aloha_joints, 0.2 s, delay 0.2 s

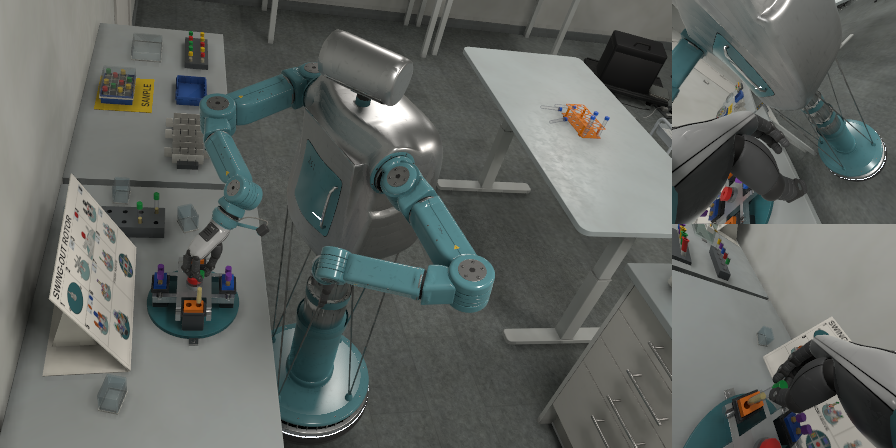R joints 87 -4 -95 82 45 -75 80, 486 131 203, 5 2 -100, 97 26 5, 8, tips 15 35 124, 22 56 125, 4 58 126. L joints 54 89 -63 133 117 -69 -76, 240 275 203, 0 0 -100, 36 93 0, 53, tips 15 -13 124, 21 -81 125, 4 -81 125. Torso joints 405. Base. Camera 894 1137 1329, -46 -61 -64, -87 47 18
[0.949, 1.545, -1.107, 2.318, 2.042, -1.200, -1.325, 0.55, 0.015, -0.013, 0.124, 0.021, -0.081, 0.125, 0.004, -0.081, 0.125, 1.520, -0.077, -1.652, 1.440, 0.784, -1.307, 1.392, 0.08, 0.015, 0.035, 0.124, 0.022, 0.056, 0.125, 0.004, 0.058, 0.126, 0.405, 0.000, 0.000, 0.000]

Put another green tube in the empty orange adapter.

[0.948, 1.544, -1.108, 2.317, 2.040, -1.199, -1.324, 0.55, 0.015, -0.012, 0.124, 0.022, -0.081, 0.125, 0.004, -0.082, 0.125, 1.460, -0.095, -1.625, 1.393, 0.747, -1.327, 1.338, 0.00, 0.016, 0.044, 0.121, 0.021, 0.051, 0.123, 0.004, 0.054, 0.124, 0.406, 0.000, 0.000, 0.000]
